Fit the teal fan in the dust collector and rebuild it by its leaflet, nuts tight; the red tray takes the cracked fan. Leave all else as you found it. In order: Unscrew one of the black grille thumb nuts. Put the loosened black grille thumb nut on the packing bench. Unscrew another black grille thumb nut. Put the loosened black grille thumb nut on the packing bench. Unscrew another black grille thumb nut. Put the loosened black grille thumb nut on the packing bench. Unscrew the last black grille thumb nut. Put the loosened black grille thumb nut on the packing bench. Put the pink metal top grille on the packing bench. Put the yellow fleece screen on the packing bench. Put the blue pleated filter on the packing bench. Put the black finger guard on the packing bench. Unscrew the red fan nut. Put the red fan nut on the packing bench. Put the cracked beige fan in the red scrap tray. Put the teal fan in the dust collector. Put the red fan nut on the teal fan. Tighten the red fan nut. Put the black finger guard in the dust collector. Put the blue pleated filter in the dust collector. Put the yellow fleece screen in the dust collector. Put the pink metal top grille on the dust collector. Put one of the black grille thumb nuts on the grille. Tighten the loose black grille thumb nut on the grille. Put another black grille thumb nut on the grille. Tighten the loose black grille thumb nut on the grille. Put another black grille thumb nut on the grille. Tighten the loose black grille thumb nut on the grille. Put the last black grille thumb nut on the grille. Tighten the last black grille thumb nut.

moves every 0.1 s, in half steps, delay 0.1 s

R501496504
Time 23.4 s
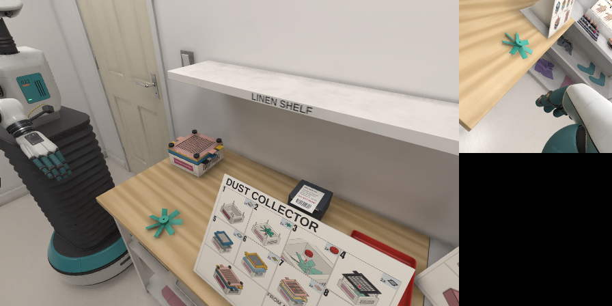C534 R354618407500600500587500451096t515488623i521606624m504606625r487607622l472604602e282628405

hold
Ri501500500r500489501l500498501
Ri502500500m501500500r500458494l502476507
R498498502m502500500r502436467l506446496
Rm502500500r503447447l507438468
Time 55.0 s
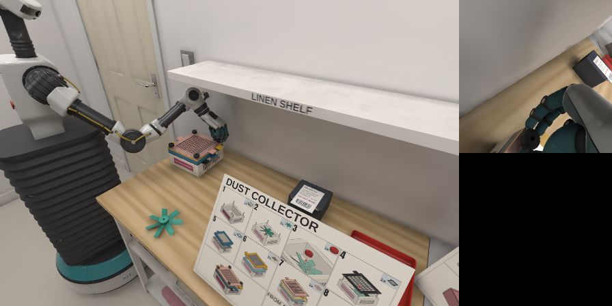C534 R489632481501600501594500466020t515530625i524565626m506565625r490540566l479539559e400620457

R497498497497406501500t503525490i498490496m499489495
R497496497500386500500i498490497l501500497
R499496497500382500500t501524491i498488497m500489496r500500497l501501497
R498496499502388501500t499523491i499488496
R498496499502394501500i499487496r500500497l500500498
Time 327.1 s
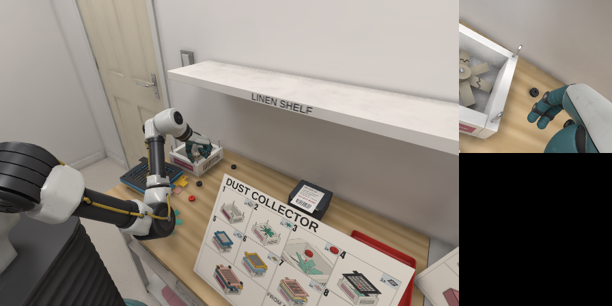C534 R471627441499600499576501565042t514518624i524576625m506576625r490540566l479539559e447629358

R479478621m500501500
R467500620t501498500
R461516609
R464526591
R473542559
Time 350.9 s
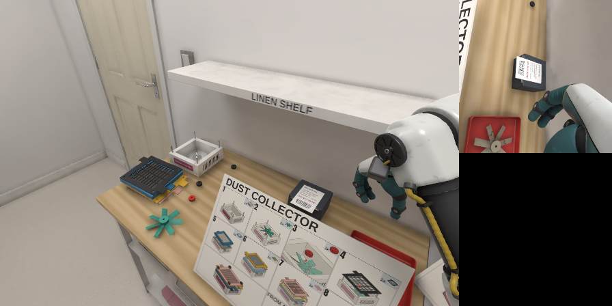C534 R578584332531594488472521594047t515516625i524578625m506578625r490540566l479539559e577588260

R497460499e492466502
R497462499e492466502
R496466500e493466499
R497476499498500501500e495470491
R498488501e500482491
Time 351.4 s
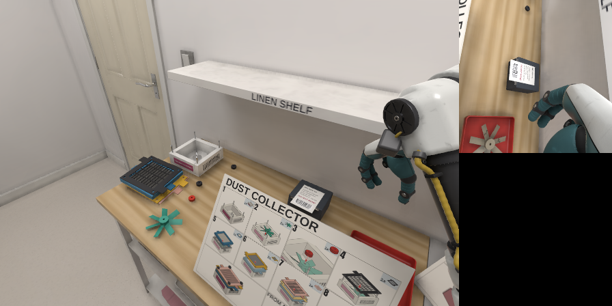C534 R578575332531594488472521594047t515516625i524578625m506578625r490540566l479539559e574580262

hold
hold
hold
hold
hold
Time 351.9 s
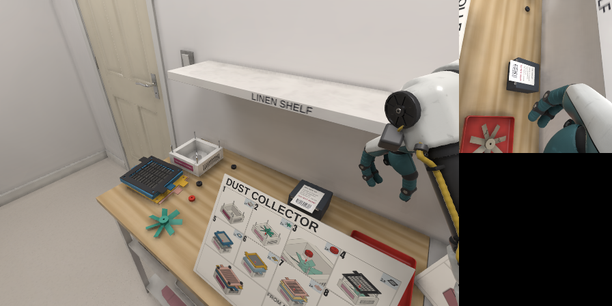C534 R578574332530594487472522593047t515516625i524578625m506578625r490540566l479539559e574579262

B501502500
B503506499
B507512499
B511519499
B514525498
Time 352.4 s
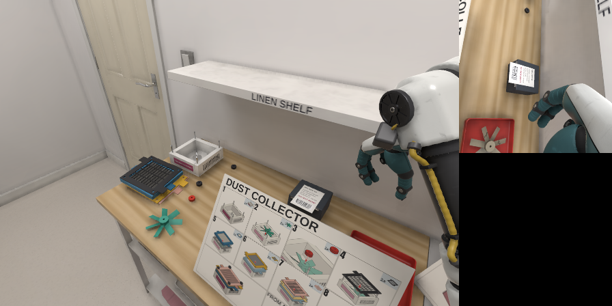C534 R576574334530595487472521594047t515516625i524578625m506578625r490540566l479539559e571579263

B517531497
B520536497
R498496501 B523541497
B525545496
B528549496
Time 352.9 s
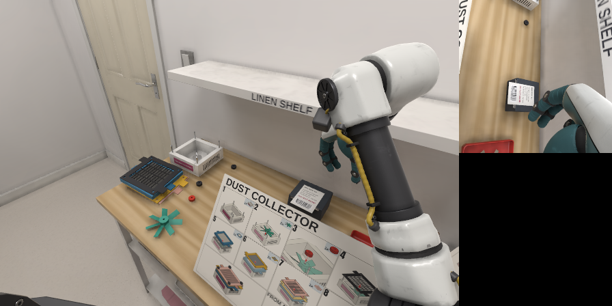C534 R560574346530594487473522594047t515516625i524578625m506578625r490540566l479539559e556579274

B530553496
B532557495
B533560495
B535562495
B536563495
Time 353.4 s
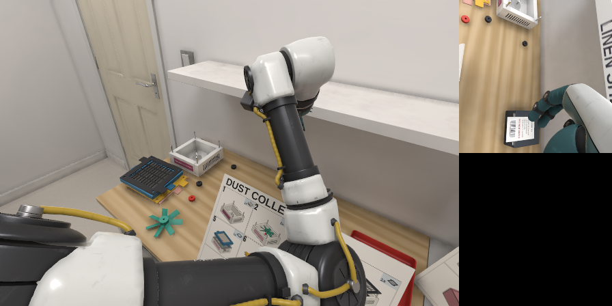C534 R535574365530594486474522594047t515516625i524578625m506578625r490540566l479539559e531579293

B537565495
B537566495
B537565495
B537565494
B536565494
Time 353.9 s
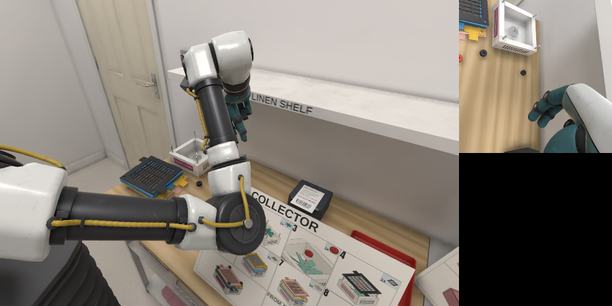C534 R507574388530594486476522595047t515516625i524578625m506578625r490540566l479539559e502579315

B534562495
B534560495
B533558495
B531554496
B528550496
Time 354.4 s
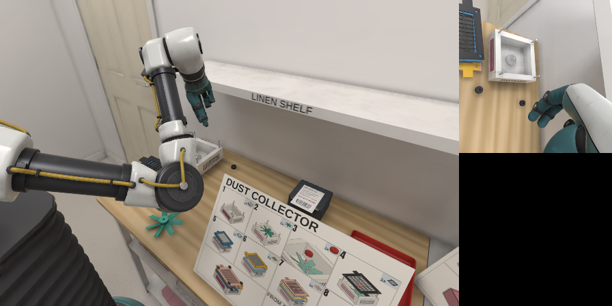C534 R480574410530594485478522595047t515516625i524578625m506578625r490540566l479539559e474578337

B526546496
B523541497
B520537497
B517531497
B515526498
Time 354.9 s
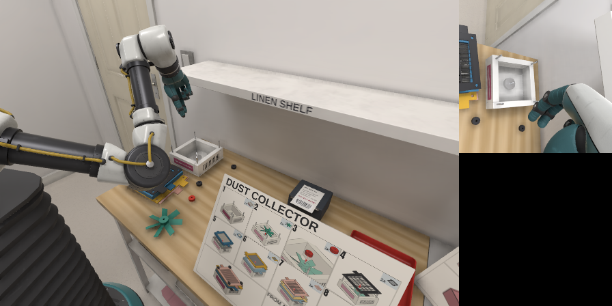C534 R462574425529594485479522595047t515516625i524578625m506578625r490540566l479539559e454578353

B511519499
B507514499
B504508499
hold
hold
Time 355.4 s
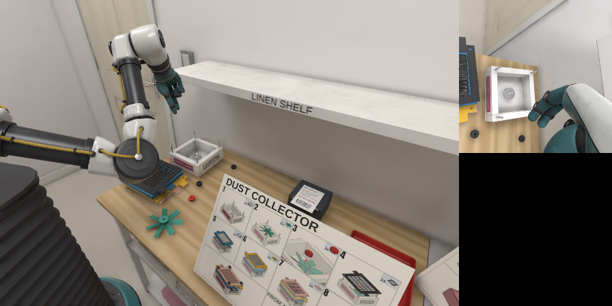C534 R456574431529594485480522595047t515516625i524578625m506578625r490540566l479539559e446578359

hold
hold
hold
R483522500504518499500
R475550495508538502500
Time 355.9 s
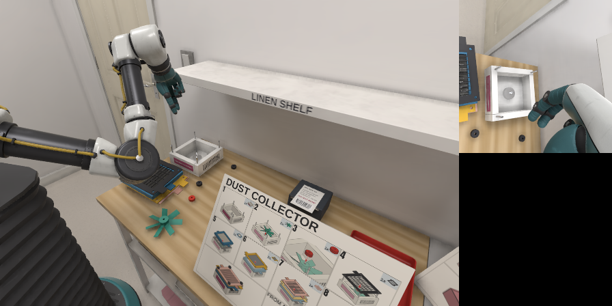C534 R456574430529594485480522595047t515516625i524578625m506578625r490540566l479539559e446579360

R469580483512558504500
R468596471517572503500
R471610454518580502500
R476610444518582502500
R481610433518580505500
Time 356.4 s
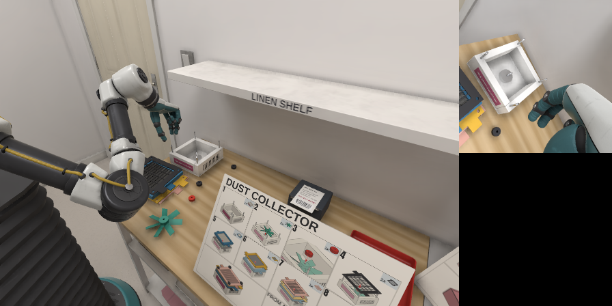C534 R449598423517597484537509592047t515516625i524578625m506578625r490540566l479539559e442589343

R487606427518578505500
R490604417515574504500
R490600415514570503500
R492596414513566501500
R490592415511564502500
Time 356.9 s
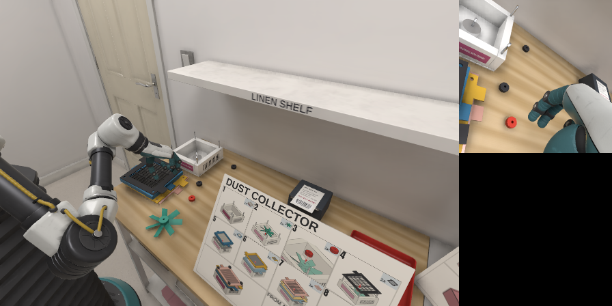C534 R446625403504600492586500551047t515516625i524578625m506578625r490540566l479539559e429599319

R490580422509554503500
R489566435508544502500
R492550452506532501500
R494536466504522502500
R496518483503512501500
